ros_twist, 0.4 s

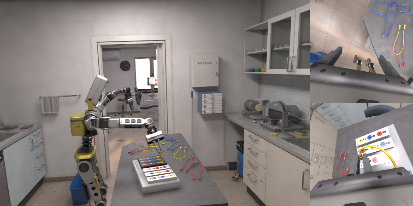R 516 -657 174, 22 -66 -71, -97 -7 -23, 11. L 418 240 287, 24 0 -97, 8 -100 2, 110. Base. Camera 270 -1954 679, 17 97 -15, 98 -17 -4

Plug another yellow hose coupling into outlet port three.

right_twist: {linear: {x: -0.046, y: -0.126, z: -0.115}, angular: {x: -0.31, y: 0.46, z: 0.18}}
right_gripper: {position: 0.000}
left_twist: {linear: {x: 0.000, y: 0.000, z: 0.000}, angular: {x: 0.00, y: 0.00, z: 0.00}}
left_gripper: {position: 0.110}
cmd_vel: {linear: {x: 0.000, y: 0.000}, angular: {z: 0.000}}
